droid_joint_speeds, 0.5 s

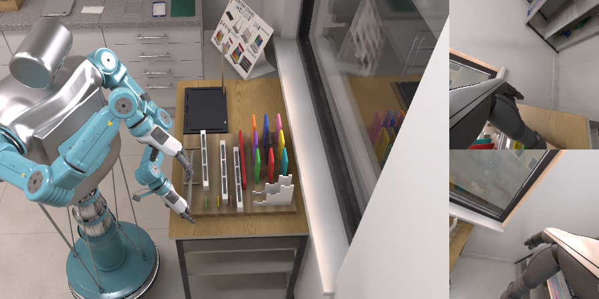R joints 105 14 -59 77 60 -106 53, 539 -73 580, 0 0 -100, 100 0 0, 96, tips 15 -12 123, 21 106 124, 4 106 125. L joints 37 11 -62 96 -1 -89 45, 460 45 134, 4 26 -97, -98 18 1, 62, tips 15 7 124, 15 -98 126, 6 -43 74. Torso joints 433. Base. Camera 1011 -654 1466, -31 59 -75, 88 47 0

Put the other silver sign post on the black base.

[0.00, 0.00, 0.00, 0.00, 0.00, 0.00, 0.00, 0.00, 0.000, 0.000, 0.000, 0.000, 0.000, 0.000, 0.000, 0.000, 0.000, -0.03, 0.43, -0.01, 0.28, 0.42, 0.46, -0.51, 0.67, 0.003, -0.037, -0.034, 0.001, 0.034, -0.033, 0.000, 0.000, 0.000, 0.000, 0.000, 0.000, 0.000]
